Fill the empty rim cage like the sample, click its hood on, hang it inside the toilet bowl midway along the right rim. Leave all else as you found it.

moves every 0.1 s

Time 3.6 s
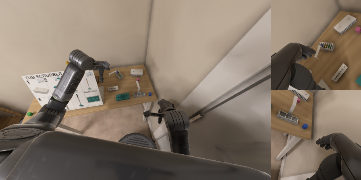C556 R533628298500600500515500599096t515488623i521606624m504606625r487607622l472604602e551628217 L445609357500600500485500401096t515512623i521394624m504394625r487393622l472396602e397602283 E509555

R501500500 L501499500
hold
Li501500500r500511501l500502501
Li502500500m501500500r500542494l502524507
Li502500500m502500500r502563467l506554496
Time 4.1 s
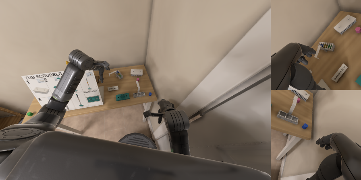C556 R533628298500600500515500599096t515488623i521606624m504606625r487607622l472604602e551628217 L445609357500600500485500401096t515512623i523395624m505394625r487426619l473413608e397602283 E509555

Lr503549448l507560467
Ll505536455
Ll501509467
Ll500499485
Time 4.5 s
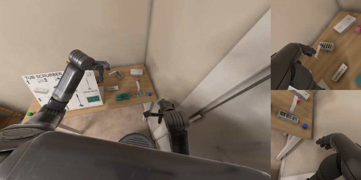C556 R533628298500600500515500599096t515488623i521606624m504606625r487607622l472604602e551628217 L445609357500600500485500401096t515512623i523394624m506394625r490461571l479462564e397602283 E509555

Li500502501r500499495
L510504500500504500500t500494501i500509501m500506500l500499497
L524510499500511500500t500489501i500514501m500512500
L535515497500517500500t500488501i501512500m500512500
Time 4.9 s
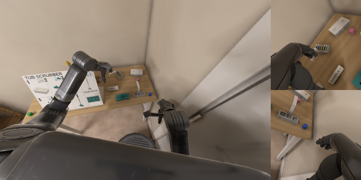C556 R533628298500600500515500599096t515488623i521606624m504606625r487607622l472604602e551628217 L451612357500600500475500403084t515504624i523407626m506403625r490460566l478461559e399603284 E509555

L538516497500519500500t500488500i501510500m500512500
L539517497500519500500t500488500i500511500m500512500
L540517497500520500500t500487500i500511500m500512500
L540517497500520500500t500488500i500511500m500512500
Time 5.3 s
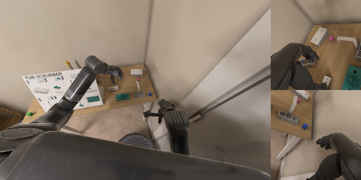C556 R533628298500600500515500599096t515488623i521606624m504606625r487607622l472604602e551628217 L466619356500600500450500414054t515488624i524420626m506418625r490460566l478461559e404606286 E509555

L539517498500519500500t500489500i500505500m500512500
L539517498500519500500t500492500i500506500m500505500
L539517497500519500500t500498500m501504500
L539518496500519500500t500502500i500501500m500501500
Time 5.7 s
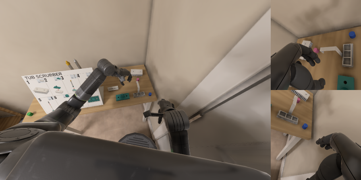C556 R533628298500600500515500599096t515488623i521606624m504606625r487607622l472604602e551628217 L479625355499600500431499428038t515480624i524427626m506426625r490460566l478461559e411607289 E509555

L539517497500519499500t501492499i499505499m500506499r500500499l501500499
L539517497501520499500t500498500i500501500m500501500r499500500l501500500
L539517497501520499500t500493499i500504499m500503499r500500499
L539518497500519500500t499502500i500498500m500498500r500500501l500500501
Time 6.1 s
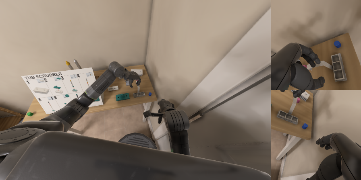C556 R533628298500600500515500599096t515488623i521606624m504606625r487607622l472604602e551628217 L497634353500600500412500452030t515475624i524431625m506430625r490460566l479461559e419608293 E509555

L539517497500519500500i500498500
L539517497500519500500
L538517497500519500500
L538517497500519500500
